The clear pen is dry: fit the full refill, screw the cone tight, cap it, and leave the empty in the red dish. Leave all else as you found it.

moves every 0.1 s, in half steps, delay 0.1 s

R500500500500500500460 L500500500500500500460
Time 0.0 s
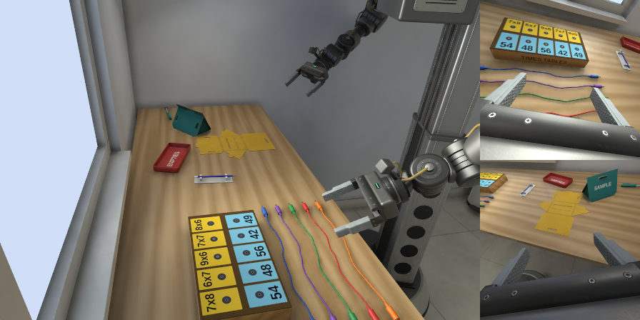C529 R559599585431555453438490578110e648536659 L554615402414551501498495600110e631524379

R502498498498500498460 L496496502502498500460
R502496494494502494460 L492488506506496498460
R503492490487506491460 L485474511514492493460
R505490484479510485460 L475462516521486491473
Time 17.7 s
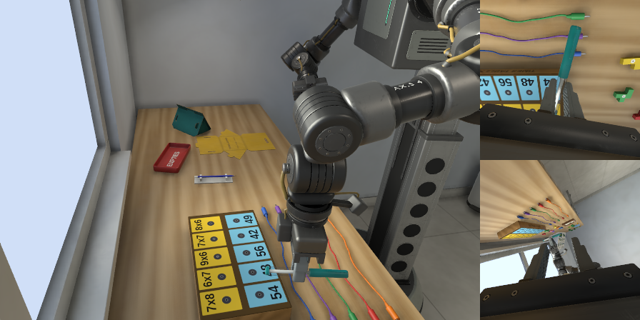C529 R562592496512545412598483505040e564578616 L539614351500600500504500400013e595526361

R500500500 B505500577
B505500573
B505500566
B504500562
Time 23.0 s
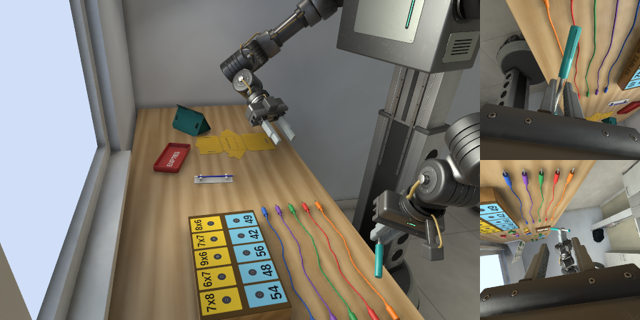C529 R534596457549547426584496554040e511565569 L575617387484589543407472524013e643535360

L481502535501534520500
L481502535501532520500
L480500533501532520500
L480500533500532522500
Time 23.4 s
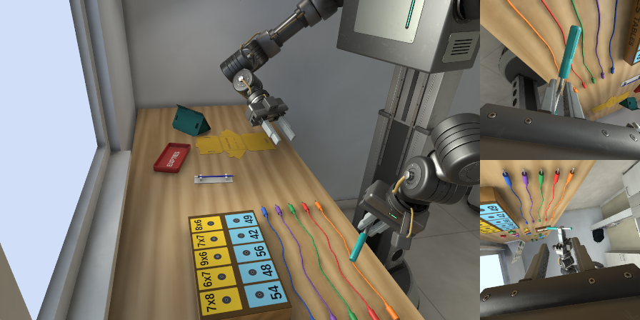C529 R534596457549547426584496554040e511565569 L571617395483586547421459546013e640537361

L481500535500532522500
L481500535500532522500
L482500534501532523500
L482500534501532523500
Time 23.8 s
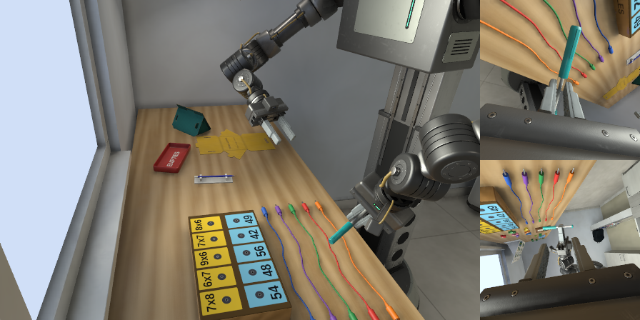C529 R534596457549547426584496554040e511565569 L567617402481583552442448563013e637539362

L482500534499530523500
L481500535499530523500
L481500535500530524500
L480500533500530524500
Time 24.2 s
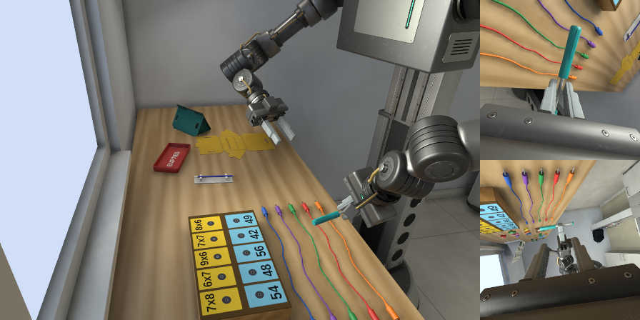C529 R534596457549547426584496554040e511565569 L563617410479580556468440574013e634541363

L480500533500528524500
L481500535499530526500
L482500534498528525500
L482500534498528525500
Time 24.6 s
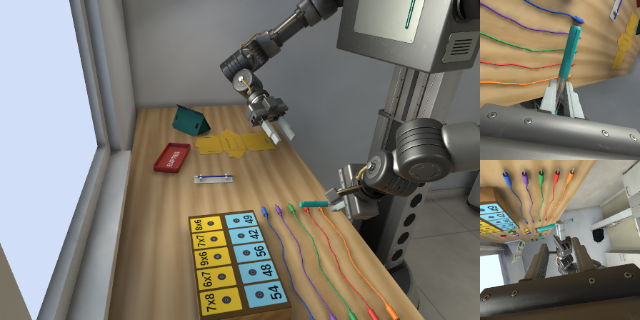C529 R534596457549547426584496554040e511565569 L559617417478576561497437578013e631544364

L481500535498528528500
L480500533498528528500
L482500534499528526500
L482500534498528528500
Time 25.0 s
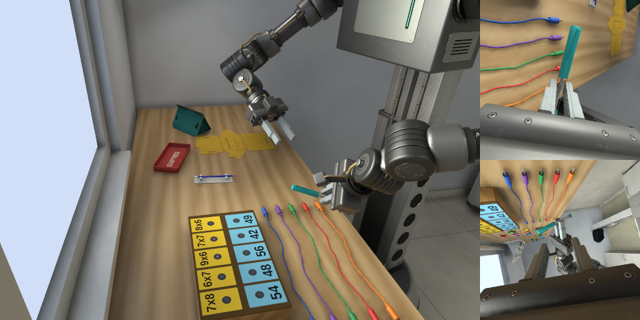C529 R534596457549547426584496554040e511565569 L555617424476572565526441576013e627546366

L482500534498526528500
L481500535498526528500
L482500534497526529500
L480500533499526530500
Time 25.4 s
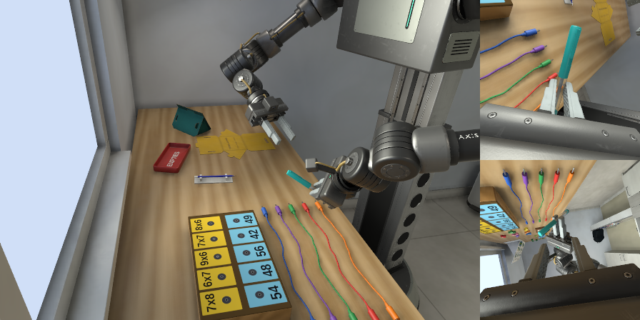C529 R534596457549547426584496554040e511565569 L551618432475569568552450569013e624549368

L482500534497524529500
L480500533497524529500
L481500535497524529500
L480500533497524529500
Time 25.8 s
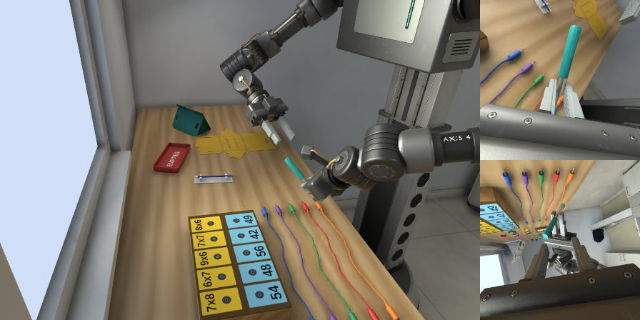C529 R534596457549547426584496554040e511565569 L546618439473564572574466558013e620551371

L483500532497522529500
L483500529498520528500
L489500524498516521500
L493498514498510513500
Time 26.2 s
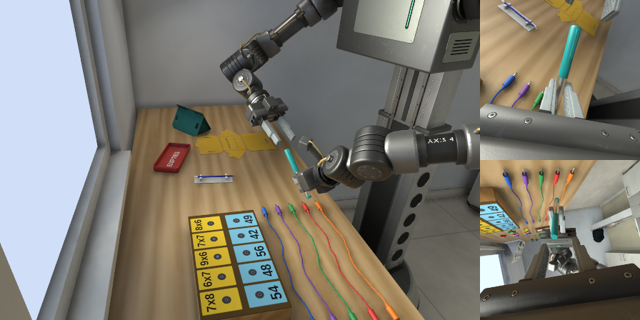C529 R534596457549547426584496554040e511565569 L542618446472560575588484545013e616553373

hold
L501500503
hold
hold
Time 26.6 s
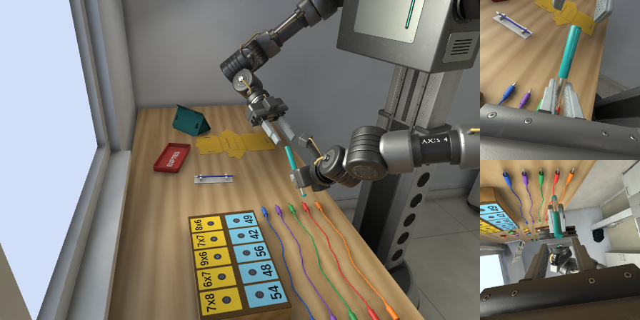C529 R534596457549547426584496554040e511565569 L542618447472559576589487543013e616553373

R507516493
R514530483
R516532480
R512528482
R508520488
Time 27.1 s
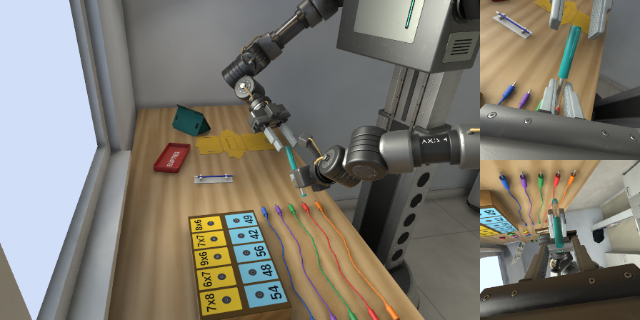C529 R537601453549546426584496554040e514568565 L542618447472559576589487543013e616553373

R504512493
R504506498
hold
hold
